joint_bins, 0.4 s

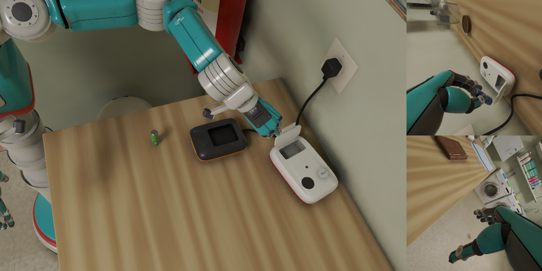R joints 109 8 -94 111 -114 91 -76, 317 58 158, 0 0 -100, 100 0 0, 63, tips 10 -8 81, 14 69 82, 3 70 83, -8 70 80, -19 69 68. L joints 52 92 -50 82 52 -57 2, 302 528 138, -22 59 -77, -97 -24 9, 8, tips 11 -22 82, 14 -40 83, 1 -40 83, -7 -27 44, -14 -26 40. Torso joints 365. Camera 570 260 678, -45 22 -86, 33 94 7

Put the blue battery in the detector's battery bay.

132 128 129 132 129 130 131 255 128 128 128 128 128 128 128 128 128 128 128 128 128 128 128 144 129 150 128 135 101 104 0 128 128 128 128 128 128 128 128 128 128 128 128 128 128 128 98
